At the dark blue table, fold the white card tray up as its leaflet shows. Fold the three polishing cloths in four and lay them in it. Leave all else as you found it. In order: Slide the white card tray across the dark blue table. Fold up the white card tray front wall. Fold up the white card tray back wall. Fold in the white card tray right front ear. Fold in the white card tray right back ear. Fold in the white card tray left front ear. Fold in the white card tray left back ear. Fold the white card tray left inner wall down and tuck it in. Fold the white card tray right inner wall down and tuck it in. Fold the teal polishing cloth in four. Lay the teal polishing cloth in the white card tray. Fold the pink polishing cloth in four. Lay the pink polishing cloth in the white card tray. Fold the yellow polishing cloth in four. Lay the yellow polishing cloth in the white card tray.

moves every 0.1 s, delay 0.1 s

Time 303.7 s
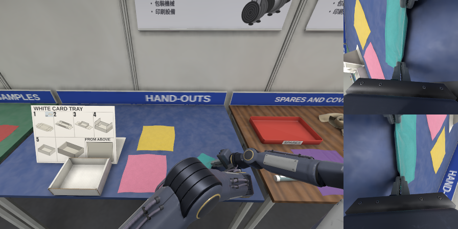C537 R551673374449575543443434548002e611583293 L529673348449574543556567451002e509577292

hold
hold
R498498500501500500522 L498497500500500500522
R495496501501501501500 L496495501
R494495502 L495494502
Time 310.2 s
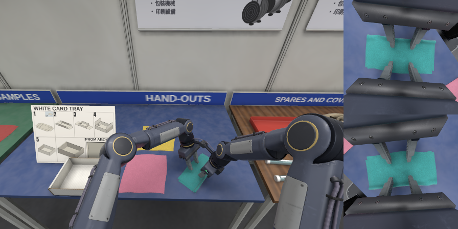C537 R537673362475594523567500574042e570556302 L527673371525594478433500426042e457597332

L500501499
hold
hold
hold
L499501499
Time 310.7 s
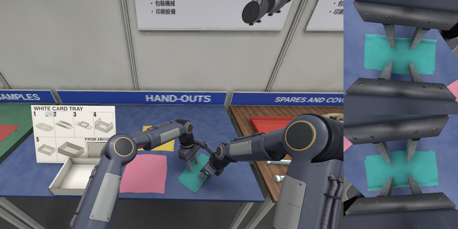C537 R537674362474594523567500574042e570557303 L527674371525594477433500426042e458598332

R499501499 L500502498
R499502500 L500502498
R499502500 L500502498
R499501500 L500503498
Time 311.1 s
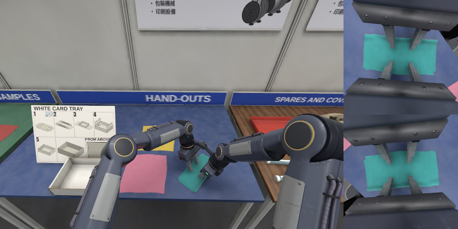C537 R537675362474594523567500574042e570557304 L528675371525594477433500426042e458598332

R499501499500500500493 L500503498500500500493
R499501499 L501503498
R499502500
R499502500 L500503498
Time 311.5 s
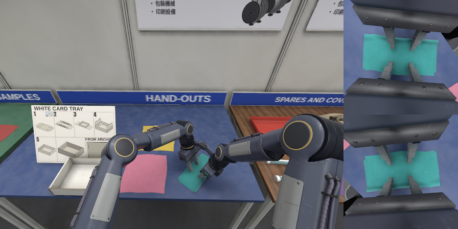C537 R537676362474594523567500574042e570558305 L528676371525594477433500426042e458599332

R499502500
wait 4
L499502499
hold
hold
L499503498
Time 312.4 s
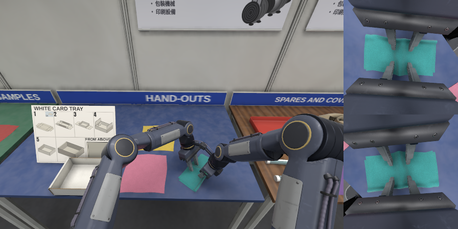C537 R537676362474594523567500574035e570558305 L528675371526594477433500426036e458599332

hold
hold
hold
hold
hold
L499502499
R500501499
L500503499
R499502499
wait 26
R499503499
hold
R500502499500500500493 L499503499500500500493
hold
hold
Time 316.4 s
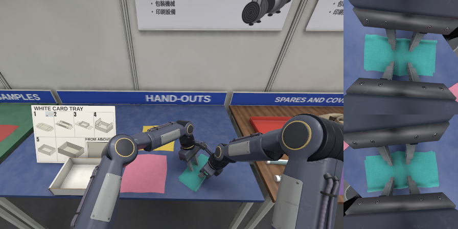C537 R537676362474594524567500574035e570558305 L528675371525594477433500426035e458599332

R499502499500500500497
R499502499500500500490
hold
R500502498499500500509
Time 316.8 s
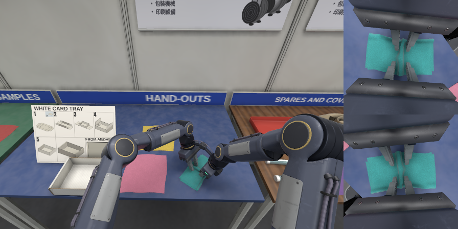C537 R537676363474594524567500574019e570558305 L528675371526594477433500426029e458599332

hold
hold
hold
hold
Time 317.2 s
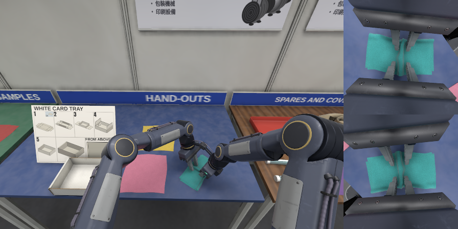C537 R537676362474594523567500574023e570558305 L528675371526594477433500426029e458599332

hold
hold
hold
R500503499
hold
R500502499
hold
hold
hold
hold
hold
hold
hold
R500503499
hold
R500502499
L500503498
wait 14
R500503499
hold
R500502499 L499503499
hold
hold
hold
hold
hold
R500503499500500500493 L499503498500500500493
hold
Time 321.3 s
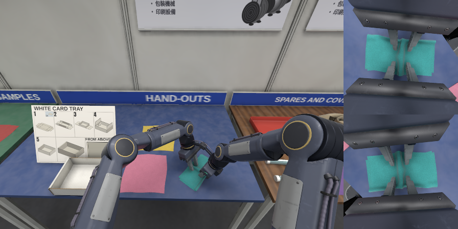C537 R537676362474594523567500574028e570558305 L528675371526594477433500426029e458599332

R500502499
hold
hold
L500503499500500500497
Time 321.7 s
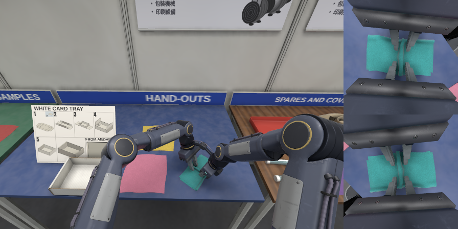C537 R537676363474594523567500574021e570558305 L528675371526594477433500426022e458599332

hold
hold
R499502499500500499493 L499503499500500500493
hold
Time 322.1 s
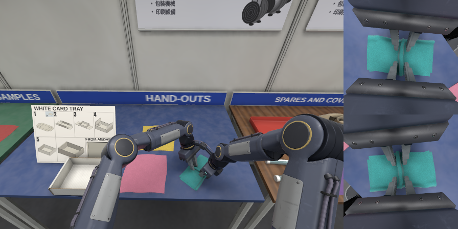C537 R537676363474594523567500574021e571558305 L528675371526594477433500426019e458599332

R499502498500500500500
hold
R500503499500500500494 L499503499500500500495
hold
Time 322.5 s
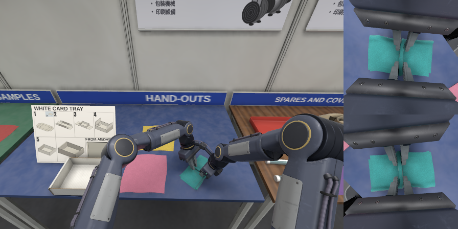C537 R537676362474594524567500574014e570558305 L528675371526594477433500426013e458599332

R500502498499500500497 L500503499501500500497
hold
L499502499500500501497
hold
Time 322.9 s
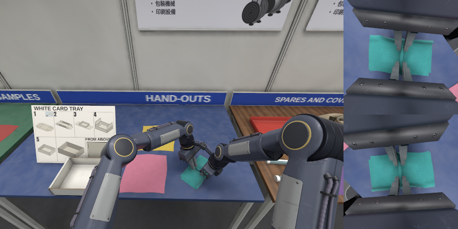C537 R537676362474594523567500574008e570558305 L528675371526594478433501426008e458598332

R500502499500500500497 L500503499500500500500
hold
R500503498500500500497
hold
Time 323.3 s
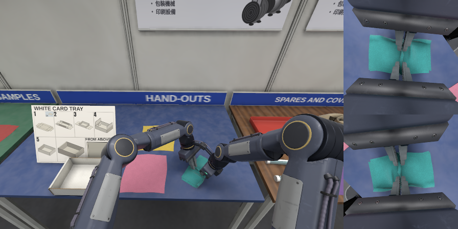C537 R537676363474594524568500574004e570558305 L528675371526594477433501426008e458599332

hold
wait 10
R500501498499500499500 L499501499
R500499498 L499500499500501501500
R500499499499500499500
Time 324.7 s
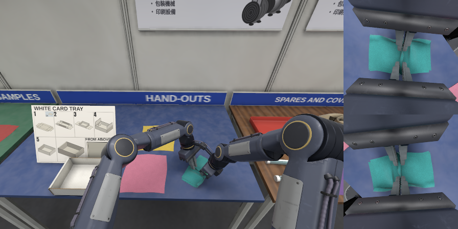C537 R537676362475594524568500574003e570558305 L528675371526594477433500426008e458599332

L499499499
R499497499 L499497499
R499495499 L499495499
R500493499 L499493499
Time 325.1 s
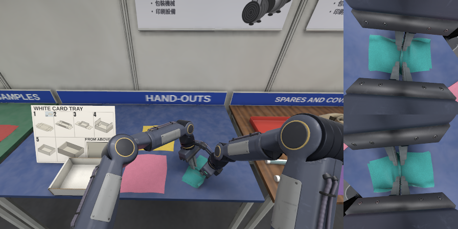C537 R537675362475594523568500574003e569557304 L528675370525594477432500426008e458598332

R500491499 L499491499
R500489499 L499489499
R499489499 L500489499
R499490499 L500490499
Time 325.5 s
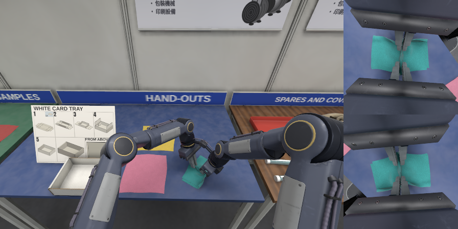C537 R537672362475594523568500574003e569555302 L528672370525594477432500426008e458596331

R500490499 L499490499
R500491499 L499491499
R499493499 L500493499
hold
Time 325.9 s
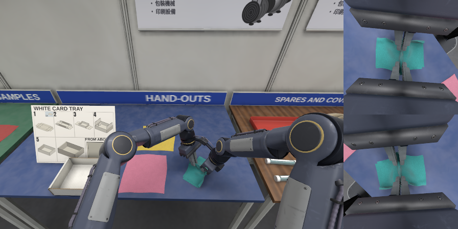C537 R537668362475594523568500574003e569553300 L528668370525594477432500426008e458594331

hold
L499499499
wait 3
R499496499500499501500 L499497499500499499500
R499492499 L499493499
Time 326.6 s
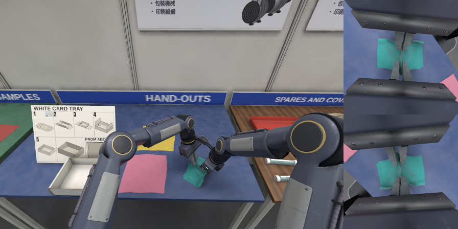C537 R537667362475594523568500574003e569553299 L528667370525594477432500426008e458594331

R499489499 L498490499
R498488499500499500500 L498488499500499500500
R498487499 L497486499
R497485499500499500500 L497485499500499500500
